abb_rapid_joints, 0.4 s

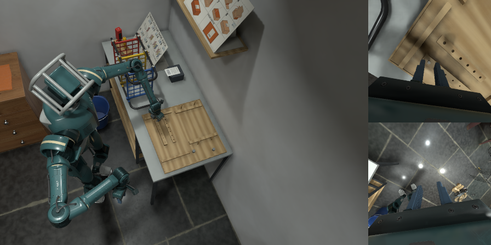R joints 117 70 -118 125 -95 94 -118, 367 -345 366, 3 -27 -96, -16 -95 26, 36. L joints 74 48 -121 85 69 -49 109, 449 338 73, 8 13 -99, 85 -53 0, 24. Torso joints 500. Base. Camera 537 -702 1854, 6 51 -86, 98 13 14
T_ROB_R: MoveAbsJ [116.7,69.8,-117.9,124.9,-94.8,94.1,-118.4], vmax, fine, tool0;
T_ROB_R: g_MoveTo 36.3;
T_ROB_L: MoveAbsJ [74.4,47.7,-121.1,84.6,69.3,-49.1,109.2], vmax, fine, tool0;
T_ROB_L: g_MoveTo 23.7;
Set_torso [499.7];
Set_base [0.0,0.0,0.0];

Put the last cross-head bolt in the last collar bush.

T_ROB_R: MoveAbsJ [116.7,69.9,-117.9,125.0,-94.8,94.1,-118.4], vmax, fine, tool0;
T_ROB_L: MoveAbsJ [70.9,45.4,-120.6,80.3,68.9,-46.7,109.0], vmax, fine, tool0;
Set_base [0.0,0.2,0.0];
